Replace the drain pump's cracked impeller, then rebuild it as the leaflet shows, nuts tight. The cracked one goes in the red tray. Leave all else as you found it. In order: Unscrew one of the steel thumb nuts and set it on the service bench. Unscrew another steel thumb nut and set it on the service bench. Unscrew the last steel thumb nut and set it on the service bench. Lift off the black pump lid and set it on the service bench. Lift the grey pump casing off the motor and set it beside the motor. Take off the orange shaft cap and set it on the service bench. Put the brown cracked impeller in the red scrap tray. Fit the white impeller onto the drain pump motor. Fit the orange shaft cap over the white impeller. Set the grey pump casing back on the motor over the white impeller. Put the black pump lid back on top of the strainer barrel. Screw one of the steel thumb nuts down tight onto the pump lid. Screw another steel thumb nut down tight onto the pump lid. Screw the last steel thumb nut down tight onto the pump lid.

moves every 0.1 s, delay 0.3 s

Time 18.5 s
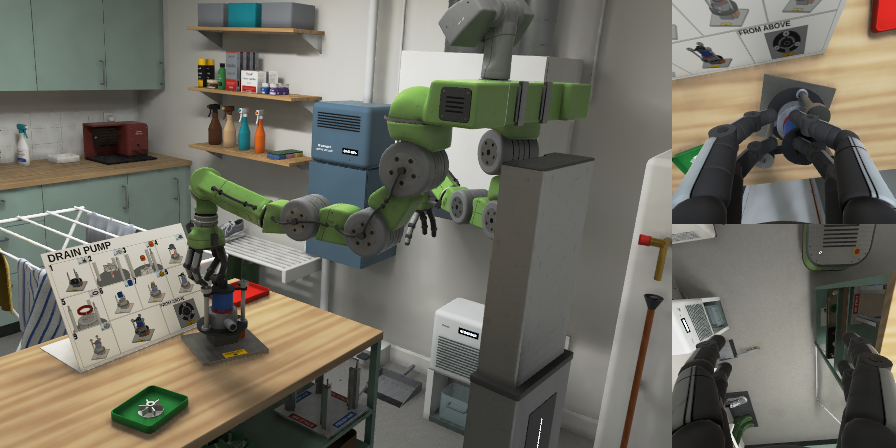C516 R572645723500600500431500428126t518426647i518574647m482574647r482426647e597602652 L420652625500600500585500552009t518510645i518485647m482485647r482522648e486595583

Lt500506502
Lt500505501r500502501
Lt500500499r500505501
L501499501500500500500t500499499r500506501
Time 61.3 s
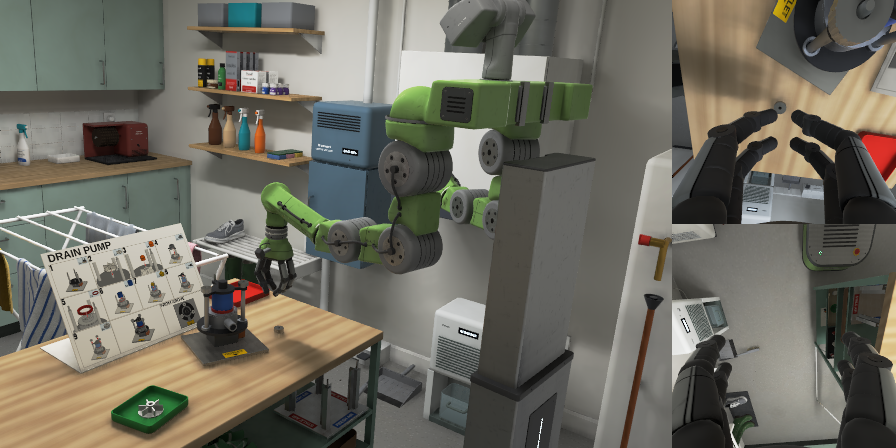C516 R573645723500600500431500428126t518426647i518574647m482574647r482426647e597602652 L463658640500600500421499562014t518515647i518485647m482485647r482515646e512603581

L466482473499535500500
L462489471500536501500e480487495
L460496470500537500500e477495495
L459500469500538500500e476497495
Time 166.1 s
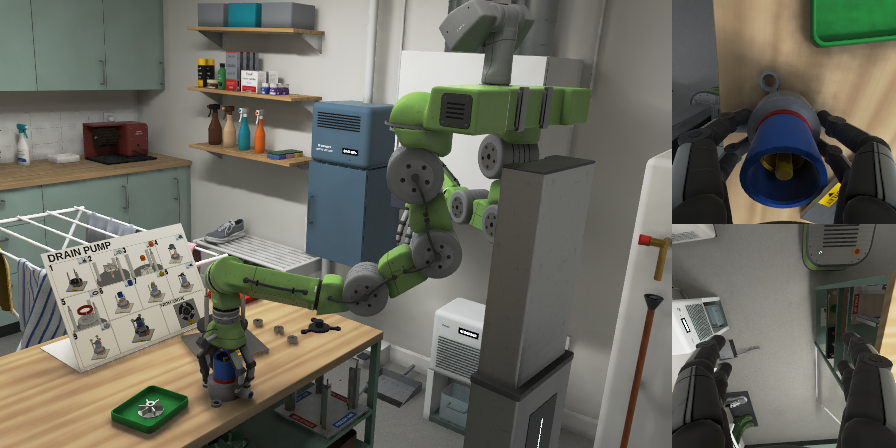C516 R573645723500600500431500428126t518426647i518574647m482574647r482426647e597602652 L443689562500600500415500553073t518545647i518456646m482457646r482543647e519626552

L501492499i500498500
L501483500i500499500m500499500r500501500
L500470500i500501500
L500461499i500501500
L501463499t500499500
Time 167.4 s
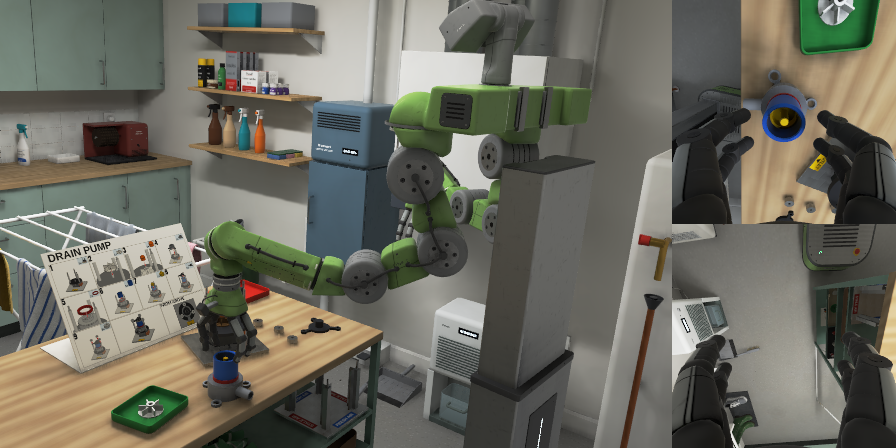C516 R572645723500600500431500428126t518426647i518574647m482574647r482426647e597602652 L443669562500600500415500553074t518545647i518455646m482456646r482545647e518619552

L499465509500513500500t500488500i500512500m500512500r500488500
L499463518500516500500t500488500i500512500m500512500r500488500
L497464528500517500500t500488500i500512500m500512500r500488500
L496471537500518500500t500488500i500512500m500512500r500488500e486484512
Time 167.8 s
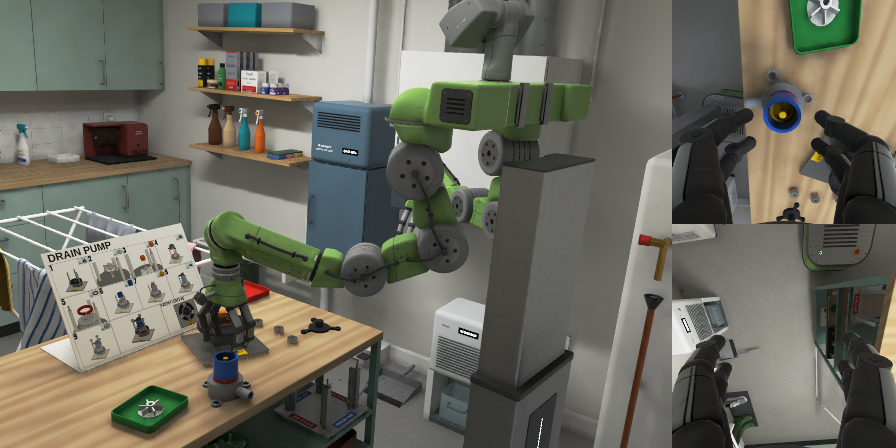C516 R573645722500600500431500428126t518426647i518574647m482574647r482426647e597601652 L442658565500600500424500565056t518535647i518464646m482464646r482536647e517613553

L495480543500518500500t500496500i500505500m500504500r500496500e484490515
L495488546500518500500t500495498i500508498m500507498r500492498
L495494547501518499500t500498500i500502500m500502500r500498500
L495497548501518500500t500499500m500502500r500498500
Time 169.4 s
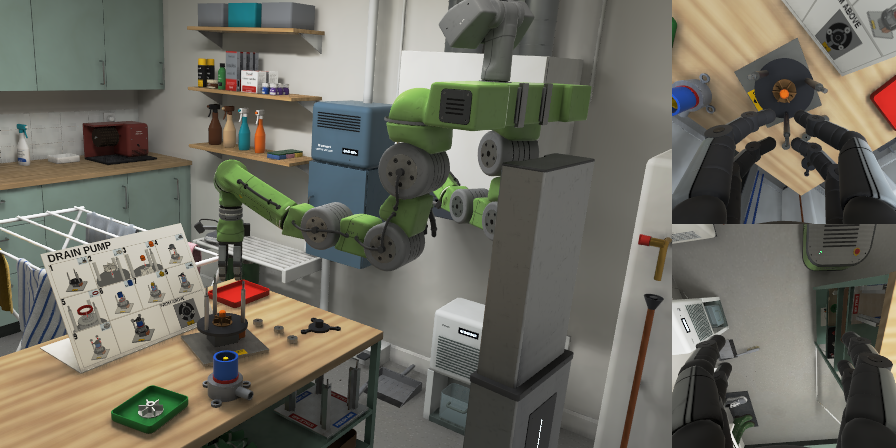C516 R573645723500600500431500428126t518426647i518574647m482574647r482426647e597601652 L436646622500600499492501600023t518520646i518481647m482481646r482519646e498600579

hold
hold
L500509499
L499519499
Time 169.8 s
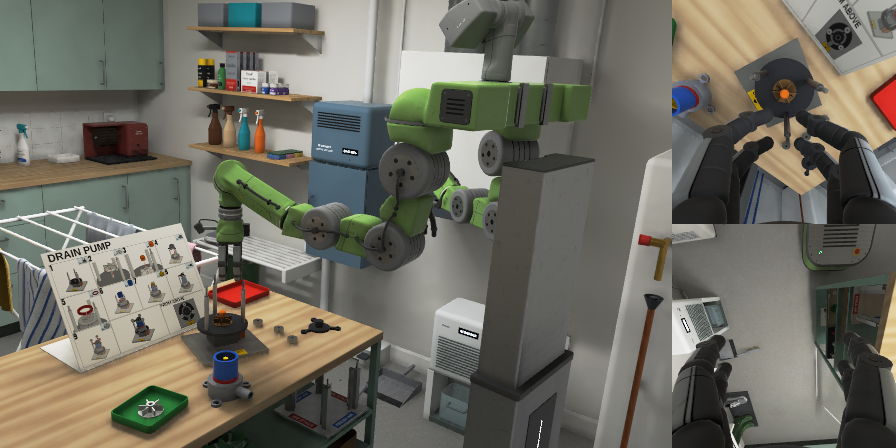C516 R573645723500600500431500428126t518426647i518574647m482574647r482426647e597601652 L436646622500600500492500600024t518520646i518480647m482480647r482521646e498599579

L499527498
L500530498
L500533499501501501500
L500532499
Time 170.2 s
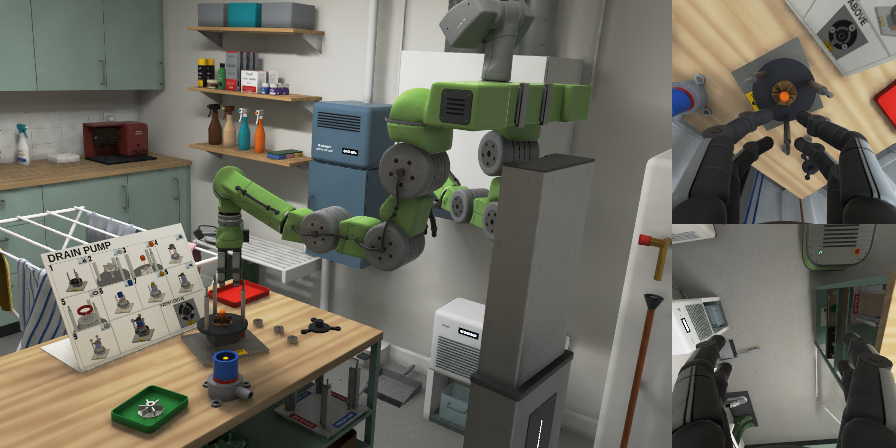C516 R573645723500600500431500428126t518426647i518574647m482574647r482426647e597601652 L436654622501600499492501600024t518520646i518480647m482480647r482521646e498603578

L501529499e501510499
L501524499
L502518499
L501512499
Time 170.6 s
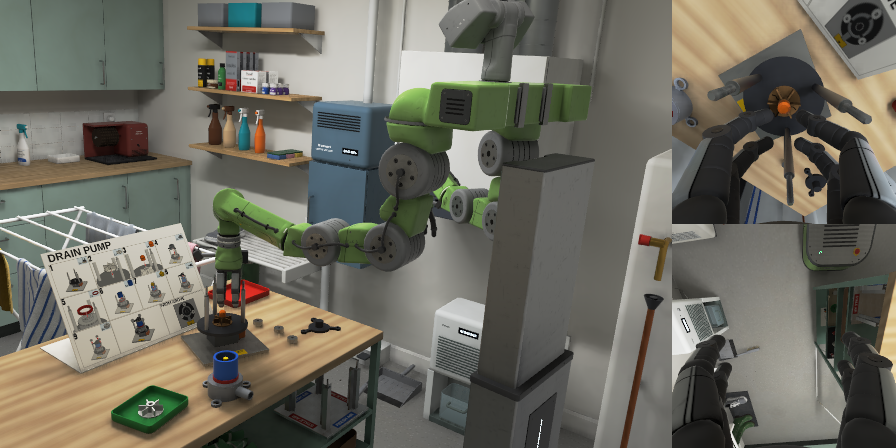C516 R573645723500600500431500428126t518426647i518574647m482574647r482426647e597601652 L435669622500600500493500600024t518520646i518480647m482480647r482521646e499609578

L501506499
hold
hold
hold
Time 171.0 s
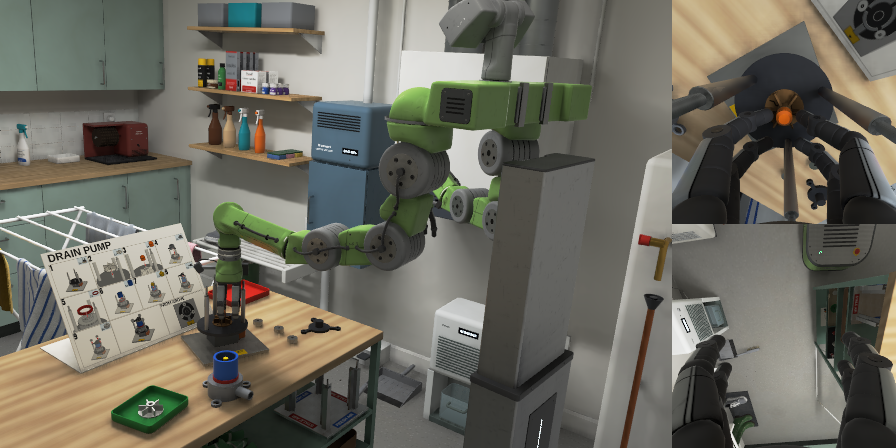C516 R573645723500600500431500428126t518426647i518574647m482574647r482426647e597601652 L436674622500600500493500600024t518520646i518480647m482480647r482521646e499612578

Lt500495500i500505500m500505500r500496500
hold
Lt500495500i500506500m500505500r500496500
Lt500495500i500506500m500505500r500495500
Lt500495500i500501500m500505500
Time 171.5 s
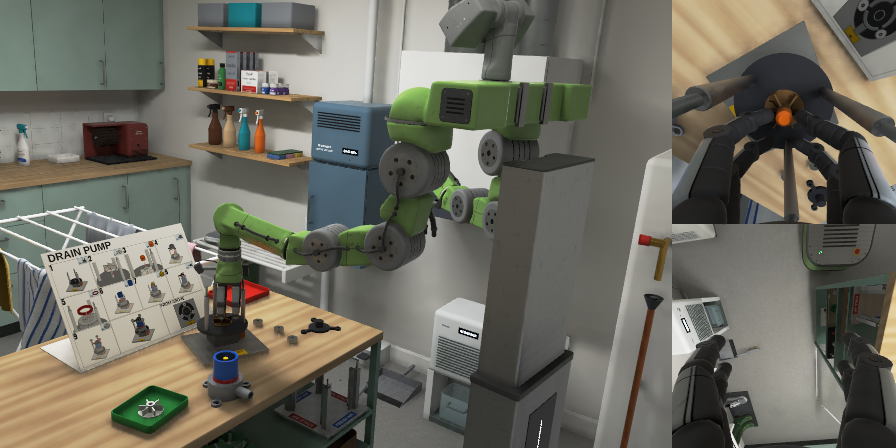C516 R573645723500600500431500428126t518426647i518574647m482574647r482426647e597601652 L436674622500600500493500600016t518516646i518484647m482484647r482518646e499612577

Lt500501500m500505500r500495500
Lm500505500r500495500
Lt500501499m500505500r500495500
Lm500506500r500495500
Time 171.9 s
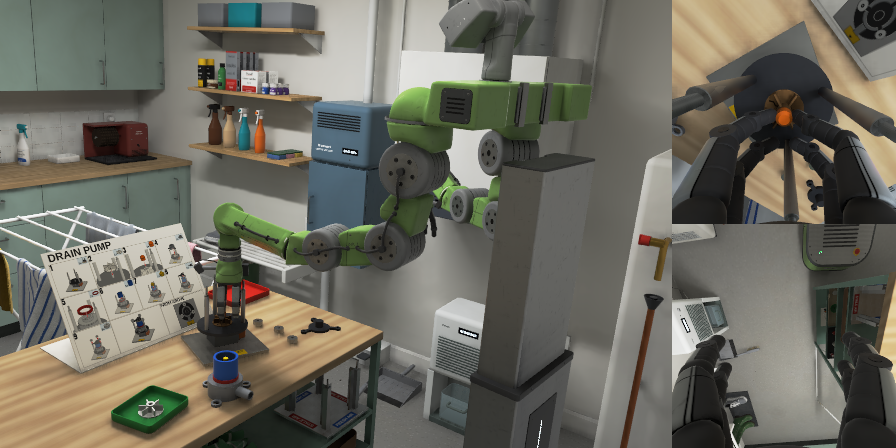C516 R573645723500600500431500428126t518426647i518574647m482574647r482426647e597601652 L436673622500600500493500600015t518515647i518484647m482489647r482513646e499612577

Lr500495500
Lr500495500
Lt500491497i500515494m500513493r500488494
Lt500474486i500538477m500536474r500465475
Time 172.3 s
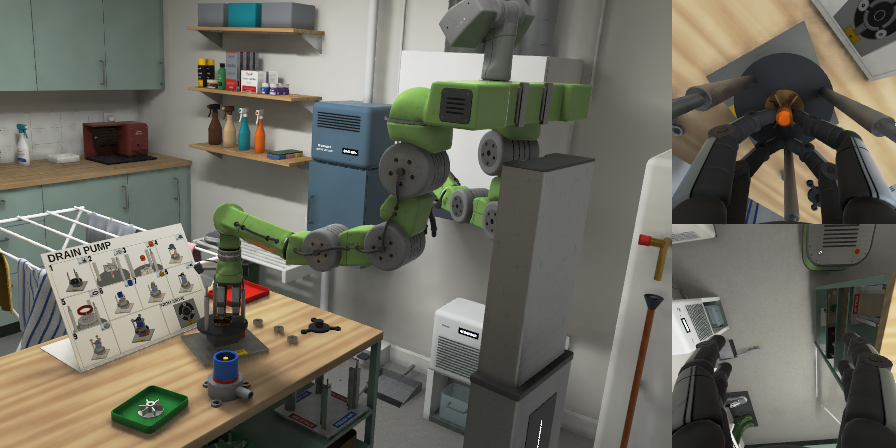C516 R573645723500600500431500428126t518426647i518574647m482574647r482426647e597601652 L436674622500600500493500600016t518516646i518484647m482494647r482508647e499612577

Lt500461473i500552456m500549451r500452453
L500497499t500459469i500554449m500551444r500450447
L500494499m500551445r500451448
L500492499i500553450r500451449
L501492499t500461471
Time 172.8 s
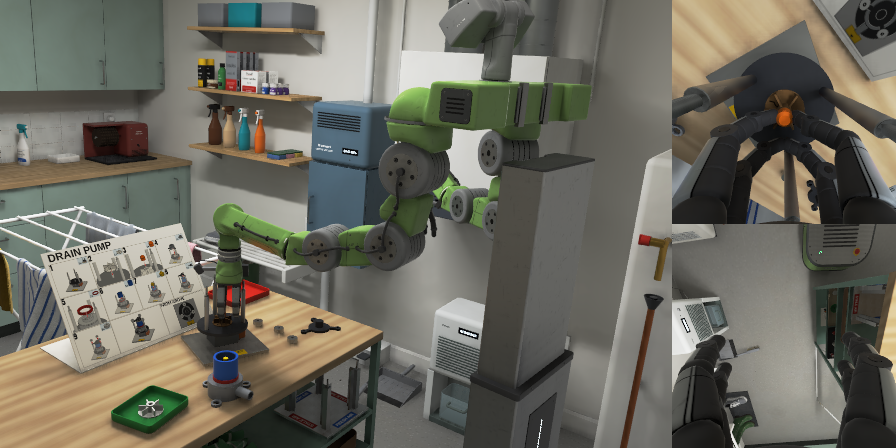C516 R572645723500600500431500428126t518426647i518574647m482574647r482426647e597601652 L436674622500600500493500600009t518513645i518488646m482496645r482505645e499612577

L501493499
L501493499
L501495499
hold
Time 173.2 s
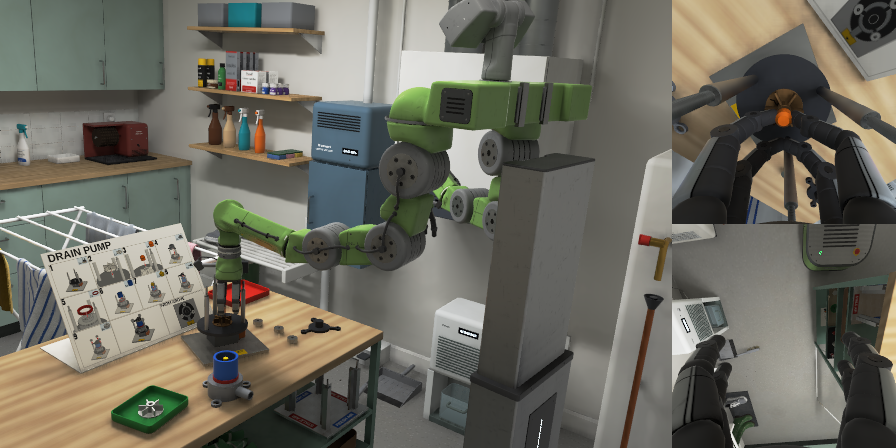C516 R573645723500600500431500428126t518426647i518574647m482574647r482426647e597601652 L436671622500600500493500600009t518512645i518487646m482496645r482505645e499611577

hold
hold
L500486499t501465476i500550458m500547454r500455457
L500472499t501470482i500545467m500543464r500459467
L501465499t500475487i500539475m500537473r500465475
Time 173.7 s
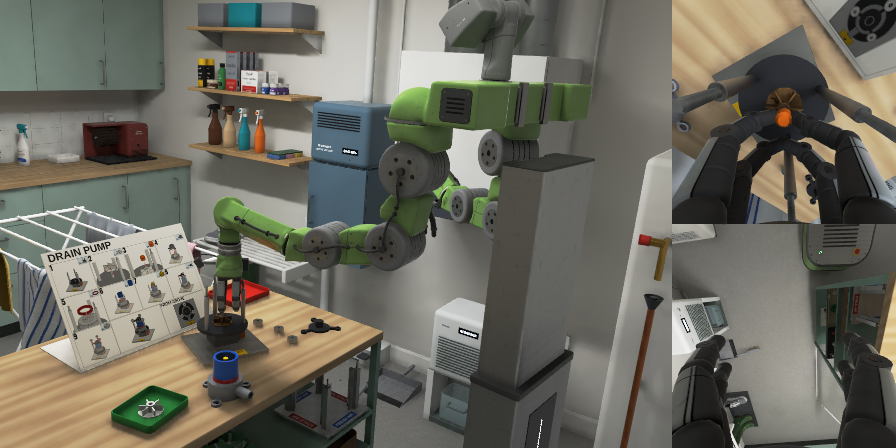C516 R573645723500600500431500428126t518426647i518574647m482574647r482426647e597601652 L436670622500600500493500600009t518512645i518487646m482496645r482505645e499610577

L501464499t500481491i500532482m500530480r500472482
L501464499t500487495i500523489m500522488r500480489
L499467497499498499500t500489496i500518492m500518491r500485492
L494475488499495499500t500490496i500515493m500515492r500486493
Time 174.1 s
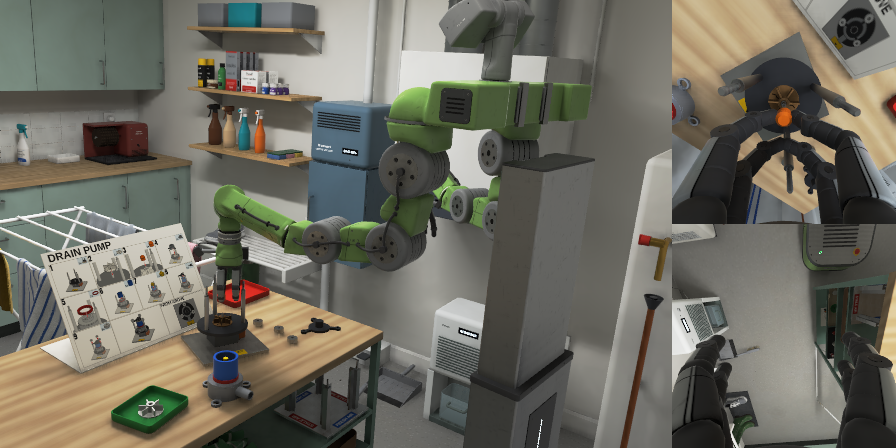C516 R573645723500600500431500428126t518426647i518574647m482574647r482426647e597601652 L436658622499600501493499600010t518513645i518487646m482496646r482505645e499605578

L488482478500493500500t500491496i500513494m500514493r500488494
L481490466500490500500t500491497i500512495m500513494r500489495
L476494457500487500500t500492497m500512494
L473498452500486499500t500493497i500511496m500511495r500490496
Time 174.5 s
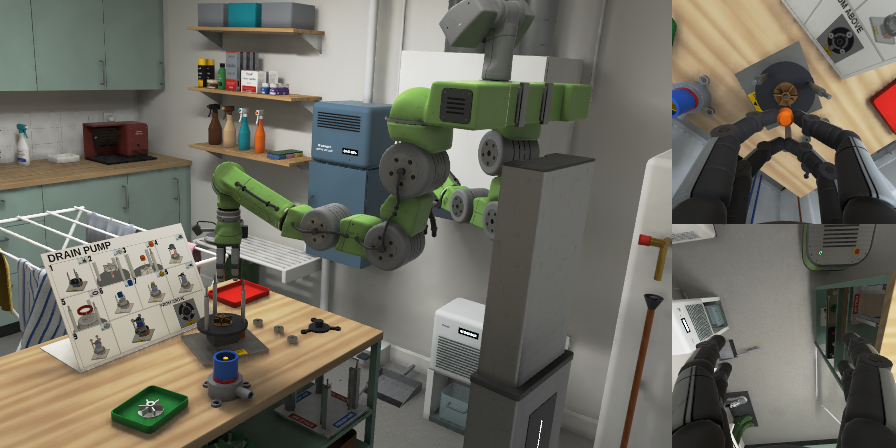C516 R573645723500600500431500428126t518426647i518574647m482574647r482426647e597601652 L434646619500600500488500599011t518514646i518487646m482496646r482506645e497599576

L473502452500486500500
L475510457499486500500i500510496m500510495
L478520461499487500500r500491496
L482531467499487501500
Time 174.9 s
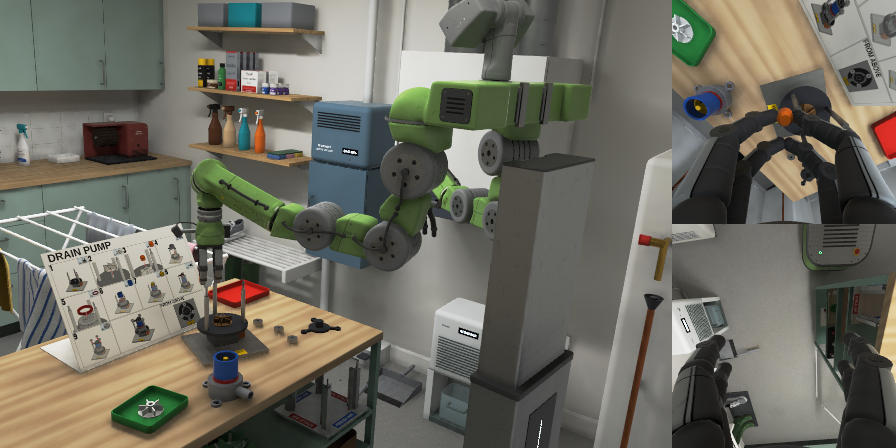C516 R573645723500600500431500428126t518426647i518574647m482574647r482426647e597601652 L423644601501600501470500595012t518515646i518487646m482496646r482507646e491598569

L486541474500486501500t500493498
L490548481500486501500i500510497
L493551486500486501500
L496553491500486501500t500493497
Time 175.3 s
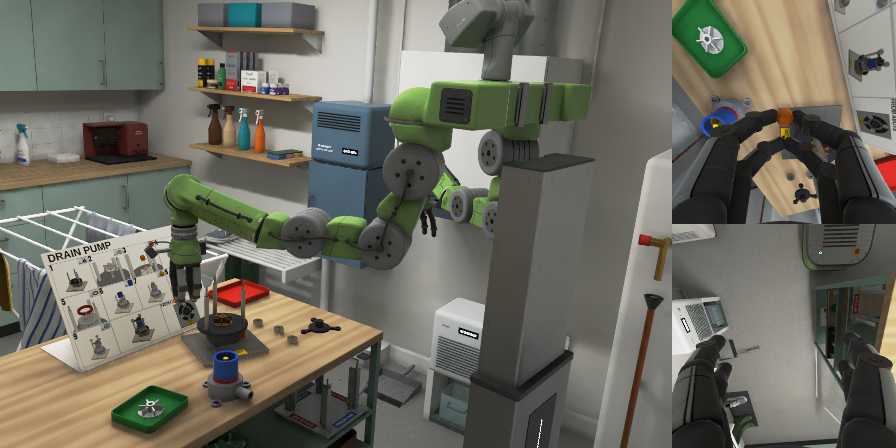C516 R572645723500600500431500428126t518426647i518574647m482574647r482426647e597601652 L413655585501600500451501587012t518515646i518487646m482495646r482507646e486604564

L498552494500486502500
L499547497500487502500
L500540499500490502500
L501528500500494501500
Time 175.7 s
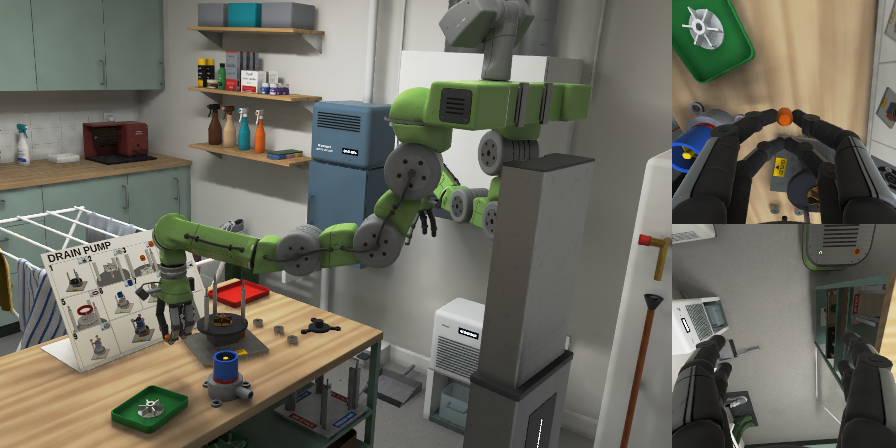C516 R572645723500600500431500428126t518426647i518574647m482574647r482426647e597601652 L410680579501600500432501573012t518514646i518486647m482495646r482507646e484612562

L502518501
L502508501
hold
hold
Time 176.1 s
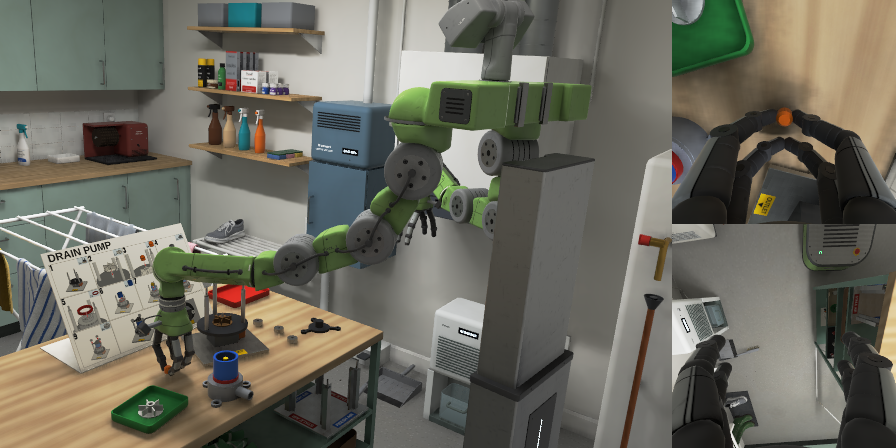C516 R572645723500600500431500428126t518426647i518574647m482574647r482426647e597601652 L409692579501600500425501566012t518514646i518486647m482495646r482507646e483615562

Lt500497499i500505498m500505498r500495498
Lt500499500i500500501m500501500r500499500
Lt500501500i500499500m500499500r500501500
Lt500501500i500498500m500498500r500502500
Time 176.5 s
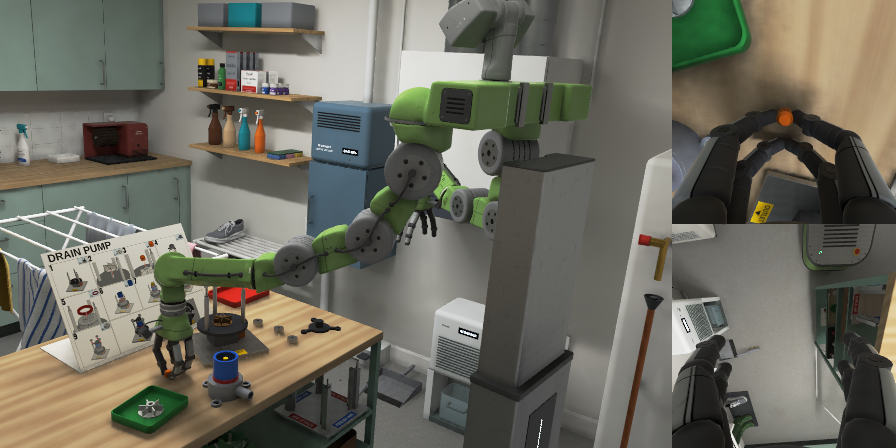C516 R573645723500600500431500428126t518426647i518574647m482574647r482426647e597601652 L409693579500600500425501566012t518515646i518486647m482495646r482507646e483615562

Lt500502500i500497500r500502500
Lt500502500i500496500m500497500r500503500
Lt500507500i500493500m500488500r500510500
Lt500508500i500492500m500486500
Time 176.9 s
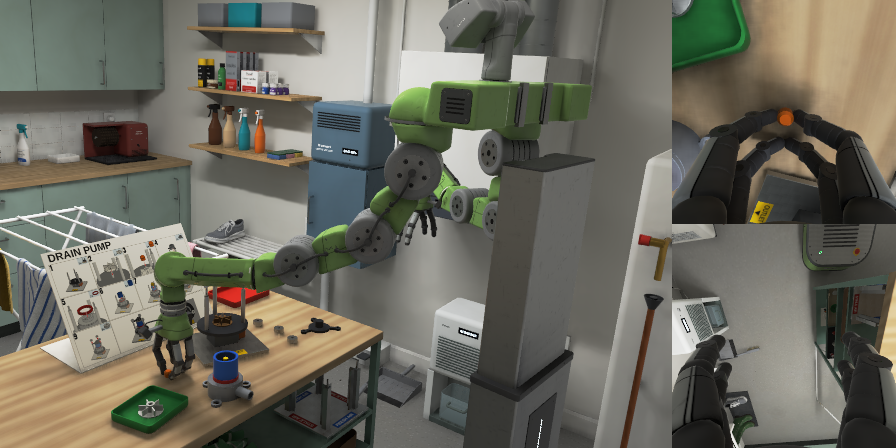C516 R572645723500600500431500428126t518426647i518574647m482574647r482426647e597601652 L409693579500600500425501566015t519516647i518485647m482494646r482509646e483615562

Lt500508500i500493500m500486500r500508500
Lt500506500i500495500m500494500r500505500
L501496499t500501500i500499500
L501489499t500499500i500502500m500503500r500499500
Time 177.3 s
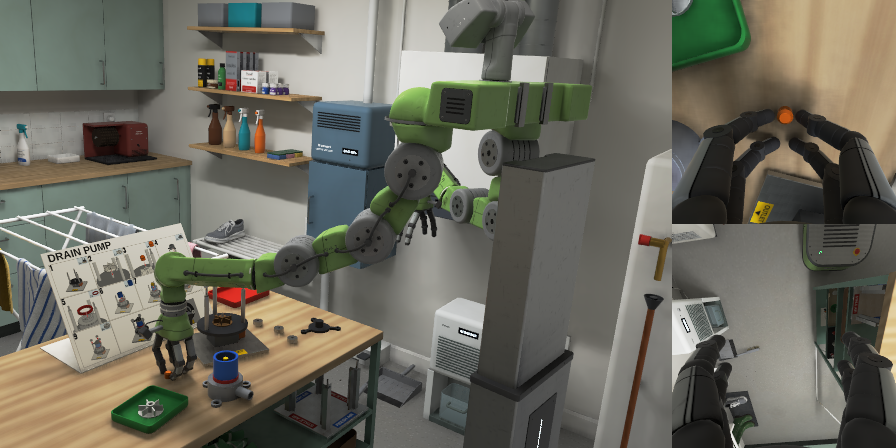C516 R573645723500600500431500428126t518426647i518574647m482574647r482426647e597601652 L410694579500600500425500566027t519523646i518479646m482483646r482517646e483615562

L500477500500501501500t500494499i500508498m500508498r500492498
L501465500500502501500t500493498i500510497m500510497r500489497
L502456502500504500500t500497501i500501501m500498501r500502501
L503450503500505499500t500500501i500499501m500498501r500503501
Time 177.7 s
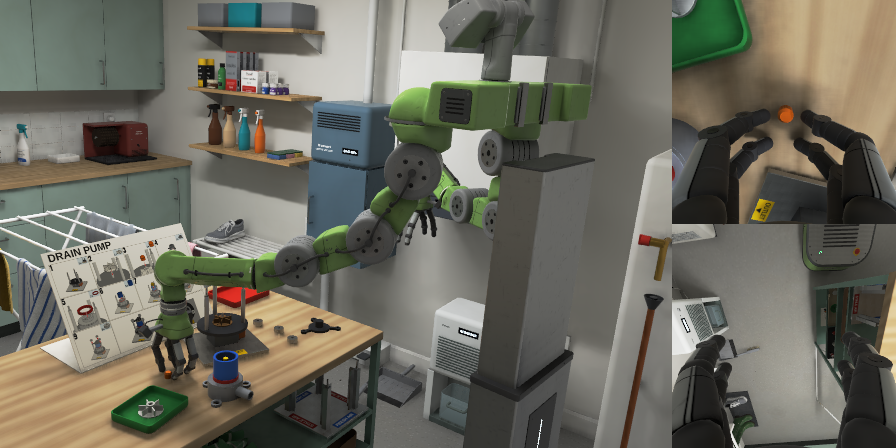C516 R572645723500600500431500428126t518426647i518574647m482574647r482426647e597601652 L410691579500600500425500566031t519525646i518478646m482481646r482519646e484615562

L504448506500506499500t500497500i500504500m500502500r500499500
L506448510500506499500t500499500i500498501m500496501r500504501e499476505
L508450515500506499500i500497501
L511453521500506499500
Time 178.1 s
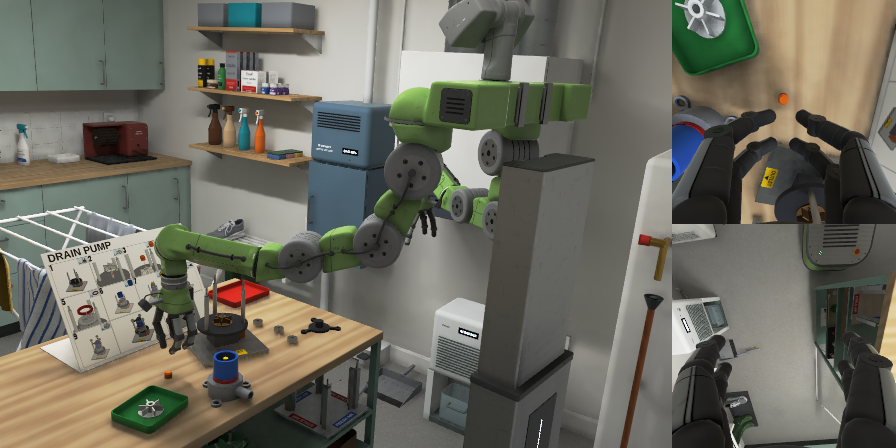C516 R573645723500600500431500428126t518426647i518574647m482574647r482426647e597601652 L410671580499600500429499571022t519521646i518482646m482484646r482516646e486610562

L515461528500506499500
L518470535500506499500
L522481540499505499500
L523491544499505499500
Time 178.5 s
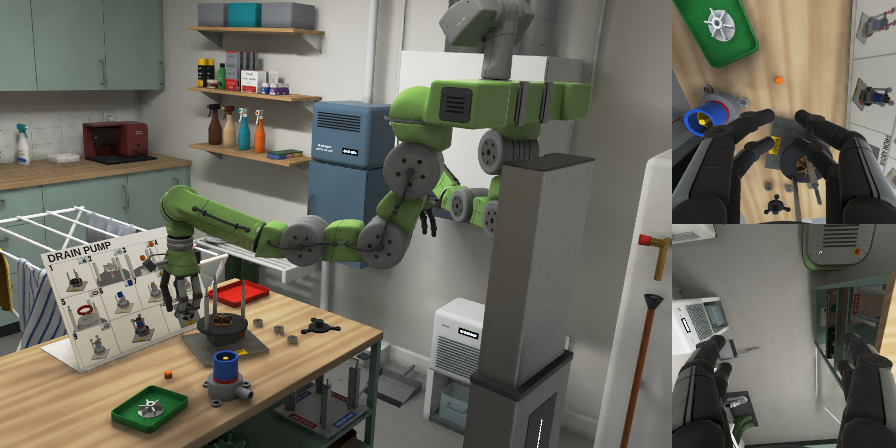C516 R572645723500600500431500428126t518426647i518574647m482574647r482426647e597601652 L414651588499600500436499577022t519519646i518481646m482480647r482519646e488601566

L524498545500506499500
L523500545501506500500
L520502538501505500500
L516504528501504500500
